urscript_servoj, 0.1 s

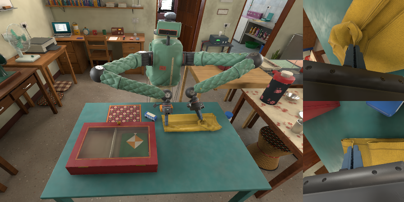R joints 101 38 -107 123 -128 75 3, 741 -70 30, 60 0 -80, -80 0 -60, 3. L joints 115 40 -125 129 55 -86 34, 701 197 39, 59 35 -73, -63 -37 -68, 3. Torso joints 478. Base. Camera 1438 -239 813, -77 6 -63, 5 100 3
servoj([1.7549, 0.6649, -1.8754, 2.1410, -2.2294, 1.3097, 0.0591]) # right
rq_move(249) # right
servoj([2.0032, 0.6980, -2.1778, 2.2509, 0.9524, -1.4936, 0.5898]) # left
rq_move(249) # left
set_torso([0.478])
set_base([0.000, 0.000, 0.0000])

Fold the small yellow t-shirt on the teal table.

servoj([1.7548, 0.6647, -1.8766, 2.1423, -2.2340, 1.3116, 0.0607]) # right
rq_move(250) # right
servoj([2.0010, 0.6926, -2.1768, 2.2506, 0.9531, -1.5053, 0.6047]) # left
rq_move(245) # left
set_base([0.000, 0.000, 0.0001])
